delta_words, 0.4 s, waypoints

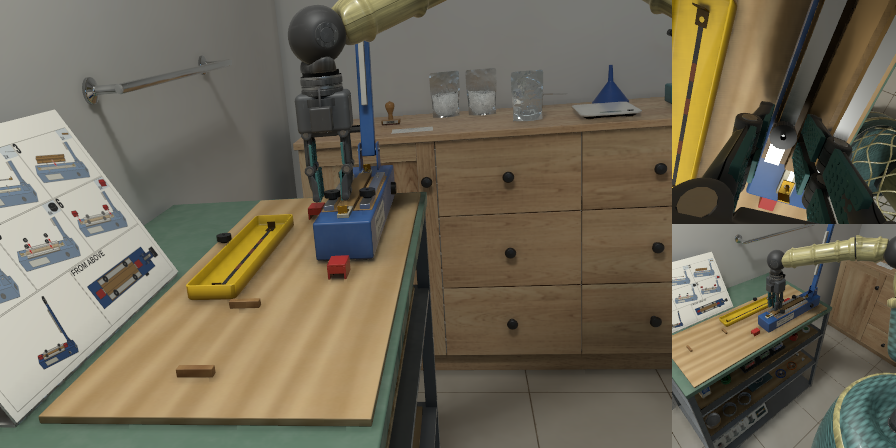R -31 251 1087, 0 100 0, 99 0 -11, 31. Base. Camera 353, -3 28 96, 100 10 0

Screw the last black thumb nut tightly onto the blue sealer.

R left 10 up 27 away 3 ccw 21 B500500500
